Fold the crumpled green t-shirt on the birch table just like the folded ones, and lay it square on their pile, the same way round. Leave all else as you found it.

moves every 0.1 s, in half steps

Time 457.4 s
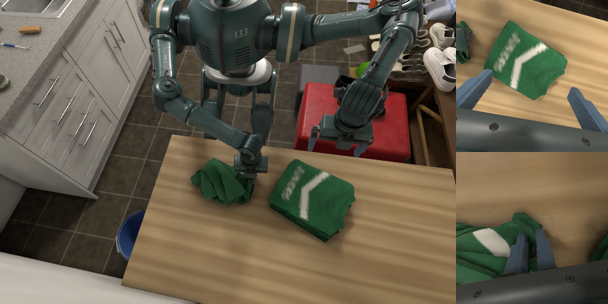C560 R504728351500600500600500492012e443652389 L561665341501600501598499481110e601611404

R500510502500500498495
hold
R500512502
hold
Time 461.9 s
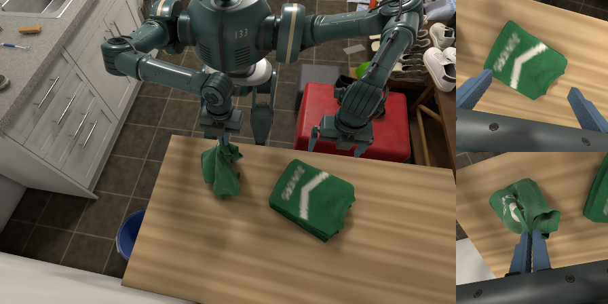C560 R484672357498600493597500475004e419619396 L561665341501600501598500481110e601611404

R474446505498504502500
R476446505498506502500
R479448504496506501500
R483446503491504502500
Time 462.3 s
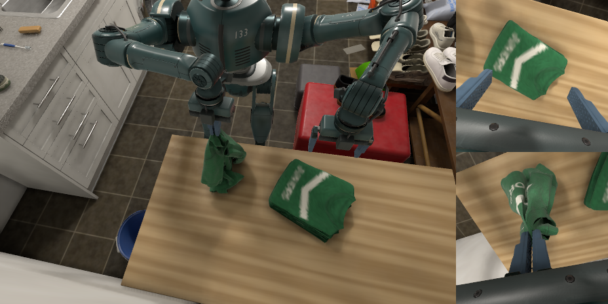C560 R479661358497599490596500472004e415613400 L561665341501600501598500481110e601611404

R485444503491502504500
R485444503493502503500
R485446503493502503500
R485446503491504502500e498468522
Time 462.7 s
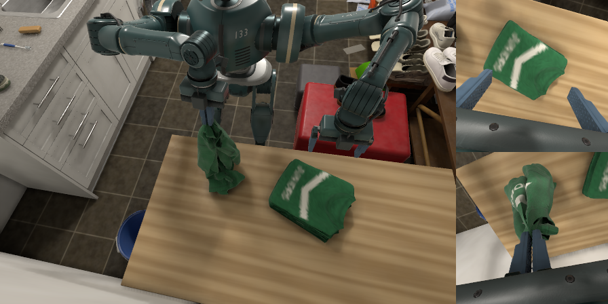C560 R475647359494599484595500470004e414607404 L561665341501600501598500481110e601611404

R485444503491504502500
R485444503491502504500
R484446501491502504500
R485444501493504503500
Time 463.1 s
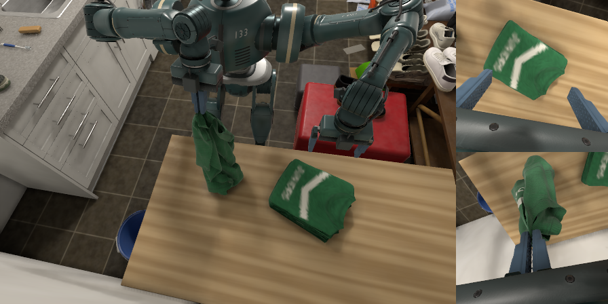C560 R472635359492597477595500468004e414601408 L561665341501600501598500481110e601611404

R485444503493504503500
R485444503491502504500
R485446503491502504500e505464534
R485446503491502502500e508460538
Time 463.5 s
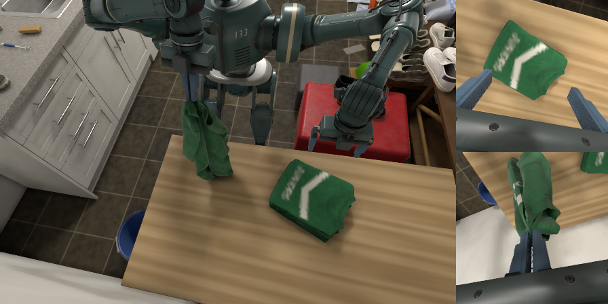C560 R468623360489595472594501466004e415595413 L561665341501600501598500481110e601611404

R485444503491504502500
R485444503491504502500e511474527
R485446503493502503500e514470533
R487448503493502503500e513474527
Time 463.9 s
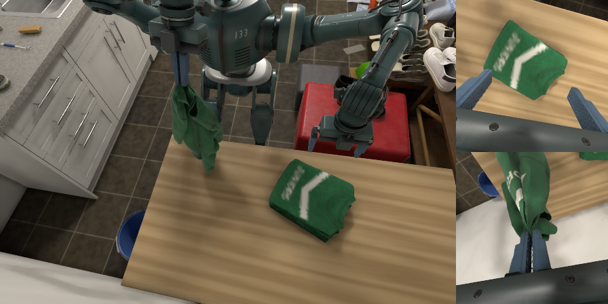C560 R465610361487593466593500463004e417589420 L561665341501600501598500481110e601611404

R491468502495502503500
R498492500
R500500498
hold
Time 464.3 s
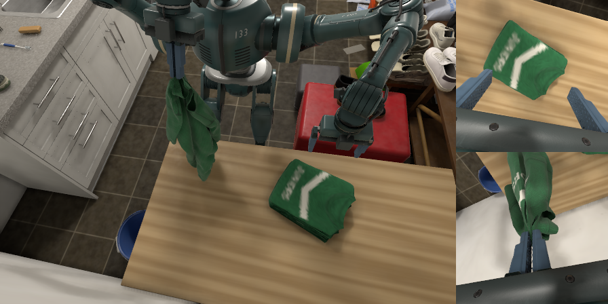C560 R464606361485592464593501463004e418587422 L561665341501600501598500481110e601611404

hold
hold
hold
hold
